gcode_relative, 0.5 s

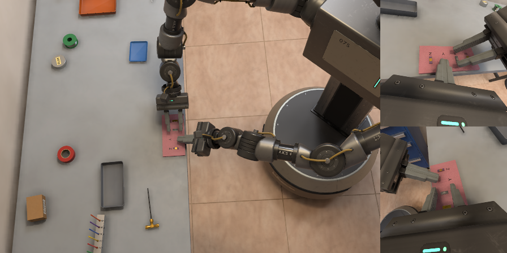R 577 -367 26, 54 54 -64, 71 -71 1, 32. L 593 -320 20, 43 -74 -52, -87 -50 0, 0. Camera 901 130 1521, -23 -29 -93, -68 73 -6

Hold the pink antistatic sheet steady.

T1 G91 G1 X0.6 Y-0.3 Z0.3 A-0.1 B-0.2 C0.0 S10.4
T2 G91 G1 X0.0 Y0.0 Z0.0 A0.0 B0.0 C0.0 S0.1
